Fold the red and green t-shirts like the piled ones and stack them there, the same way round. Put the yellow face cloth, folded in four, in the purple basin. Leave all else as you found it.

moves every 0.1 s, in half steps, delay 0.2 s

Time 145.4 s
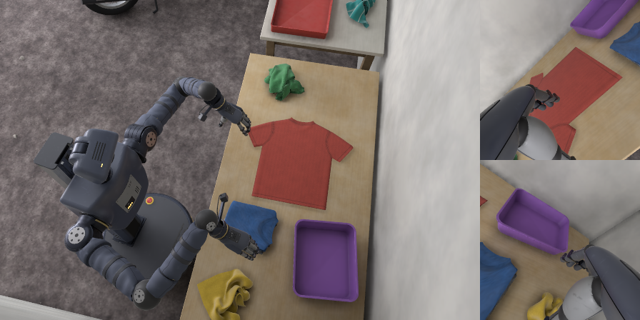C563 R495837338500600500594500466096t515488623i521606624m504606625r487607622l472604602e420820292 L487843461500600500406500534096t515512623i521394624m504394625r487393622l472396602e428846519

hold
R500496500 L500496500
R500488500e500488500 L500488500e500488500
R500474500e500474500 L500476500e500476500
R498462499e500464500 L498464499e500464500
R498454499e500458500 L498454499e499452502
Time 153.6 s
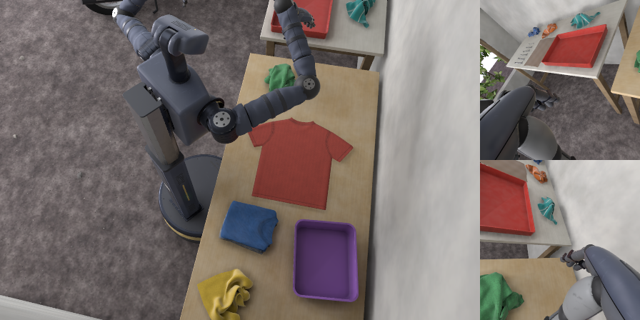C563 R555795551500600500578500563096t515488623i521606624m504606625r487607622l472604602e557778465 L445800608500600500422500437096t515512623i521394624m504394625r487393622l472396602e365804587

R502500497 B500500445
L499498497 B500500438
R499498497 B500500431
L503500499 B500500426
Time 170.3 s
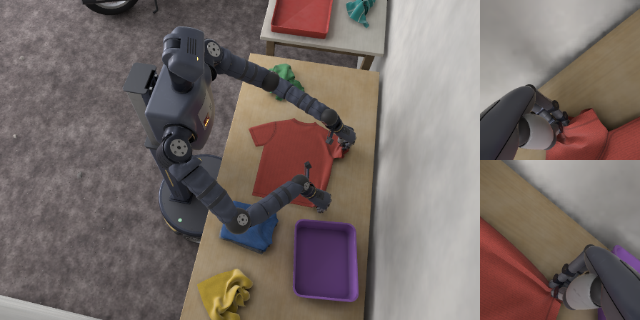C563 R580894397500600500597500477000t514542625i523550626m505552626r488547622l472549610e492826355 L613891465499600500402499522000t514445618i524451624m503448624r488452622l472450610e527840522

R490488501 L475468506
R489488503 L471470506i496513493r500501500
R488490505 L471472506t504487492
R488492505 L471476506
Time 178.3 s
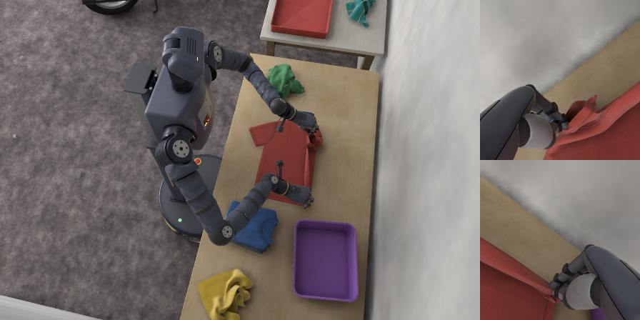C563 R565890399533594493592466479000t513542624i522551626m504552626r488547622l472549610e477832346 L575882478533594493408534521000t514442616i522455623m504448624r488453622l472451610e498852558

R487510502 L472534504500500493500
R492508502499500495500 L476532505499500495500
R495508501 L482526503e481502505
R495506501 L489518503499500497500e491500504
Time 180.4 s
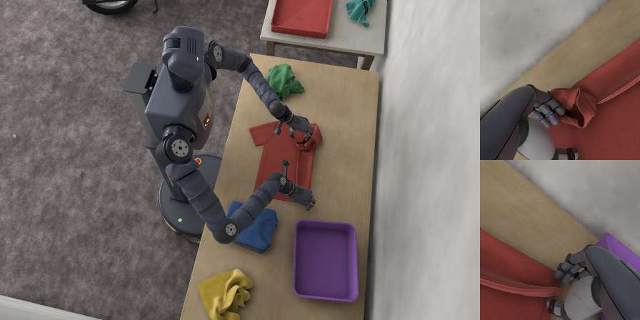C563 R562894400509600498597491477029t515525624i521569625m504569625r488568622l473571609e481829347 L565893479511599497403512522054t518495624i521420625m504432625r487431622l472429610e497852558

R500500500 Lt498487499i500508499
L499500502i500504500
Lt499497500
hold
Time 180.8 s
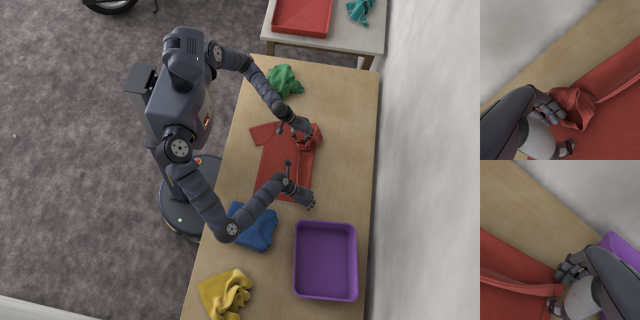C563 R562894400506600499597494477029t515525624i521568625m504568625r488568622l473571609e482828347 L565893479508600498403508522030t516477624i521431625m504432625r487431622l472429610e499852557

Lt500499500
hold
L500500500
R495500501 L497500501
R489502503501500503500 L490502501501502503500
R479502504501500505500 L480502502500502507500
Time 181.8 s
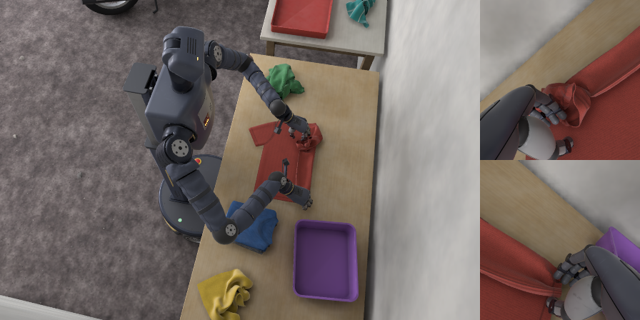C563 R559894400503600499597497477029t515525624i521568625m504568625r488568622l473571609e481828346 L562894480505600498403505523028t515475624i521432626m504432625r487431622l472429610e498851558

R455490509 L455490509501500503500e488492521
R457482510499498502500 L460482509
R460476509 L467474509
R463472508 L477468507
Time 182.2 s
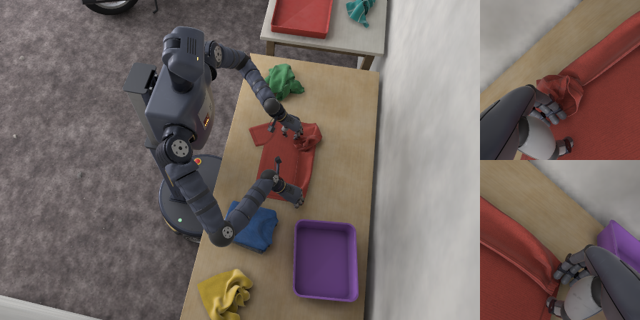C563 R548893403501600500597499477029t515525624i521568625m504568625r488568622l473571609e478827344 L552893482500600500403500523028t515475624i521432626m504432625r487431622l472429610e495851562

R465470508 L486466508
R467468509 L489464510
R468466507 L494460515
R472464504 L495458516
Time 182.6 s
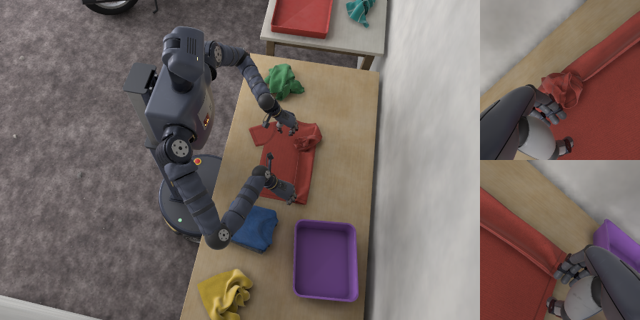C563 R540887405500600500598500478029t515525624i521568625m504568625r488568622l473571609e475826341 L547887483500600500403500523028t515475624i521432626m504432625r487431622l472429610e494849565

R478466506 L498462515
R484470504 L499468513
R487478502 L501476510
R492486502 L503484506
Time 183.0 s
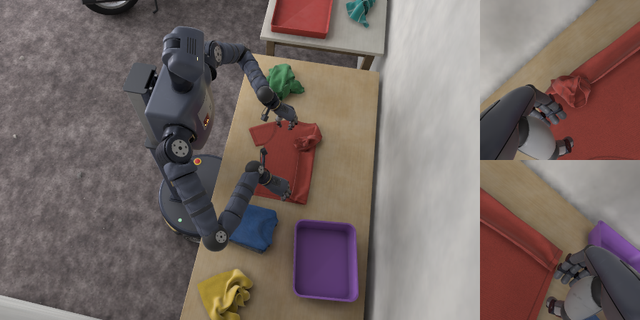C563 R534880406500600500598500478029t515525624i521568625m504568625r488568622l473571609e473824339 L546878487500600500403500523028t515475624i521432626m504432625r487431622l472429610e495845568

hold
hold
L500500500
hold
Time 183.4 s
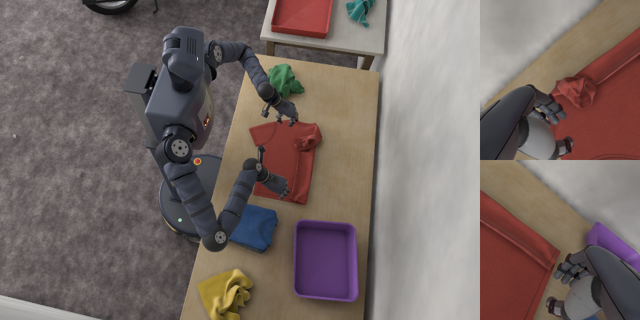C563 R532877407500600500598500478029t515525624i521568625m504568625r488568622l473571609e473823339 L546874488500600500403500523028t515475624i521432626m504432625r487431622l472429610e496843569

L503500499t500504500i500496500m500496500r500496500l501496500
L508502495
L516506489
L525510485
L530514481
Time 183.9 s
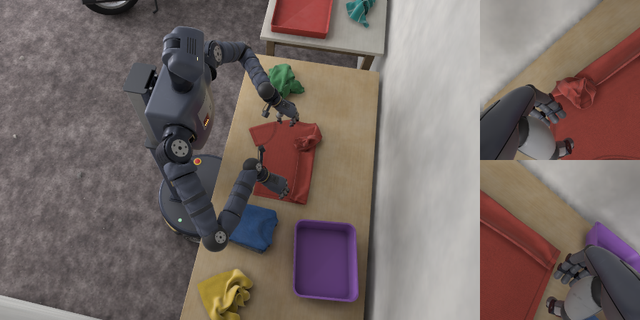C563 R532877407500600500598500478029t515525624i521568625m504568625r488568622l473571609e473823339 L547874488500600500403500523031t515476624i521430626m504430625r487429622l472427610e497844568

L533518480
L530522481
L528524484
L524526486
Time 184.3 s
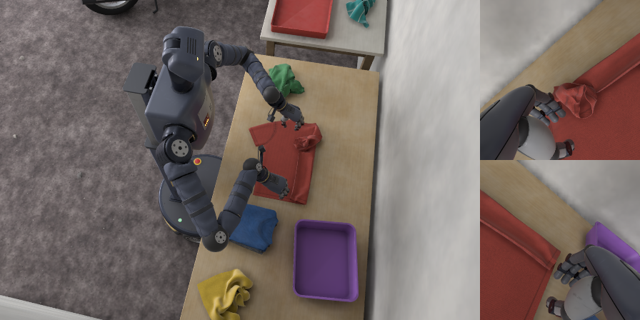C563 R532877407500600500598500478029t515525624i521568625m504568625r488568622l473571609e473823339 L553878484500600500403500523035t515478624i521428626m504428625r487427622l473426610e500847563

L519528488
L515532490e504506489
L512536491
L510538492
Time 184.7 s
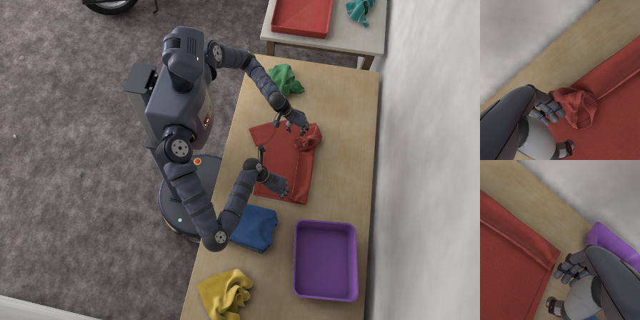C563 R532877407500600500598500478029t515525624i521568625m504568625r488568622l473571609e473823339 L558883481500600500403500523036t515479624i521428626m504428625r487427622l473426610e501849559

L508536495
L505530499
L501524498
L501514498
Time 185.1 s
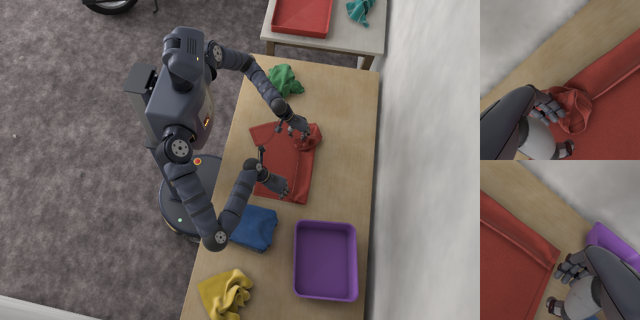C563 R532877407500600500598500478029t515525624i521568625m504568625r488568622l473571609e473823339 L561891479500600500403500523036t515479624i521428626m504428625r487427622l473426610e501851557

L500506500
hold
hold
hold
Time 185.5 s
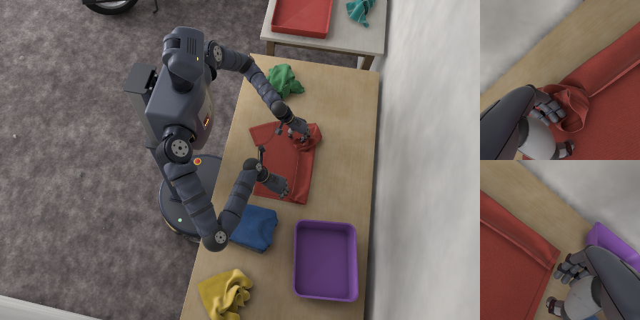C563 R532877407500600500598500478029t515525624i521568625m504568625r488568622l473571609e473823339 L561895479500600500403500523035t515479624i521428626m504428625r487427622l473426610e500852556

Lt500494500i500506500m500505500r500506500l500504500
hold
Li500506500m500505500r500506500
Lt500496500i500507500m500505500r500506500l500504500
Lt500496500i500506500m500505500r500506500l500504500
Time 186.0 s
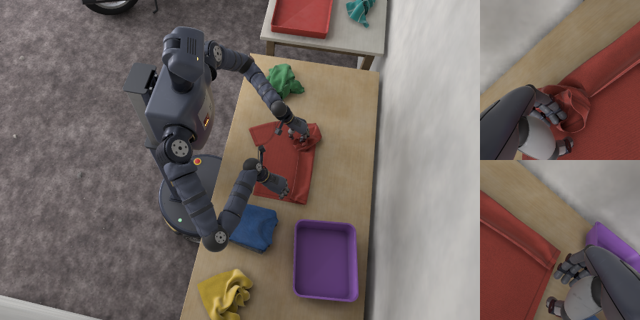C563 R532877407500600500598500478029t515525624i521568625m504568625r488568622l473571609e473823339 L561895479500600500403500523026t515474624i521433626m504432625r487432622l473429610e500852556

Lt500496500i500507500m500505500r500506500l500505500
Lt500496500i500507500m500505500r500506499l500505500
Lt500496500i500507500m500505500r500506499l500506500
Lt500496500i500507499m500505500r500506500l500506500
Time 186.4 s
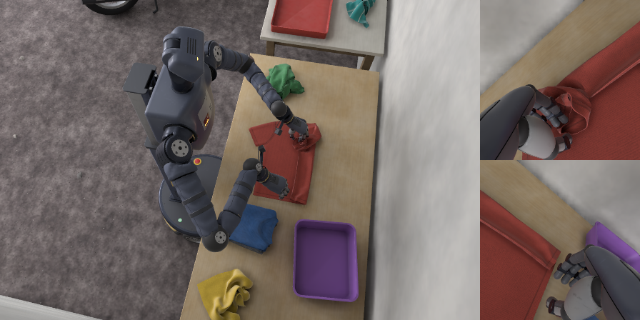C563 R532877407500600500598500478029t515525624i521568625m504568625r488568622l473571609e473823339 L561895479500600500403500523015t515469624i521440626m504438626r487439622l473434610e500852556

Lt500496500i500508499m500506500r500505500l500506500
Lt500496500i500507499m500506500r500505500l500506500
Lt500495500i500506499m500506500r500506500l500506500
Lt500495500m500506500r500505500l500506500
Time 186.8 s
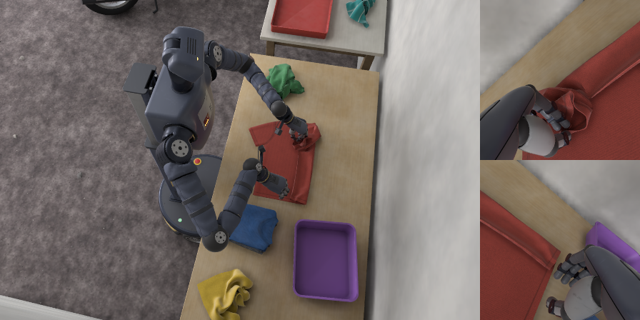C563 R532877407500600500598500478029t515525624i521568625m504568625r488568622l473571609e473823339 L561895479500600500403500523005t515465624i521448626m504443626r487445622l472440610e500852556

Lt500494500m500506500r501505500l500506500
Lt500492499m500505499l500505499
Lt500492499
Lt500491499
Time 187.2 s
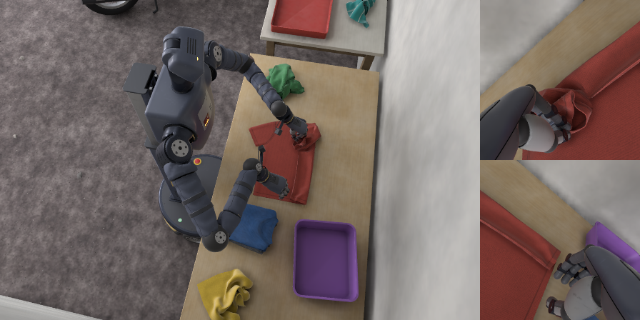C563 R532877407500600500598500478029t515525624i521568625m504568625r488568622l473571609e473823339 L561895479500600500403500523000t515462625i521454624m504450627r487452622l472449610e500852556

Lt501492499
Lt502482493i499507497m500507496
Lt504467486i498514494m501511495
Lt505459479i497519490m502513493
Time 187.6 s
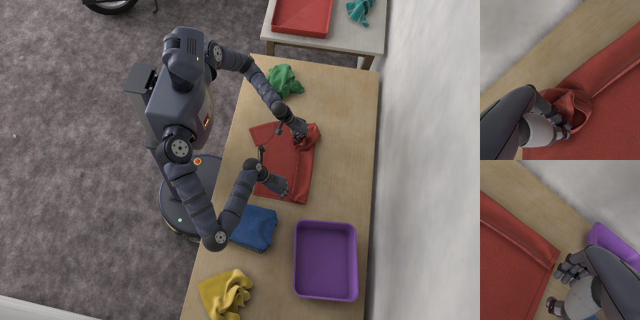C563 R532877407500600500598500478029t515525624i521568625m504568625r488568622l473571609e473823339 L561895479500600500403500523000t515461626i522453625m504450627r488454622l472451609e500852556

Li497518491
hold
Lt508466482
hold
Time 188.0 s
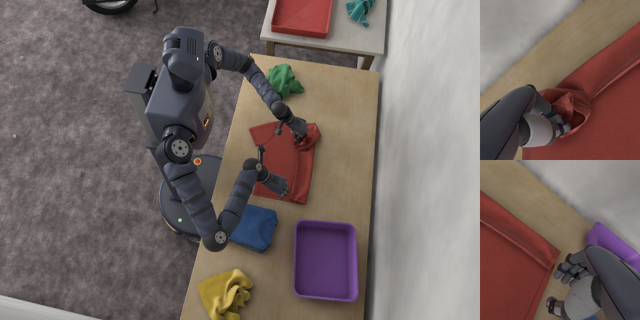C563 R532877407500600500598500478029t515525624i521568625m504568625r488568622l473571609e473823339 L561895479500600500403500523000t511454624i521454624m502452626r488454622l472451609e500852556

Lt508467482
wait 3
L499494502
L496488502499500497500
L492484505499498495500
L488482509500498493500
L486482512499500490500
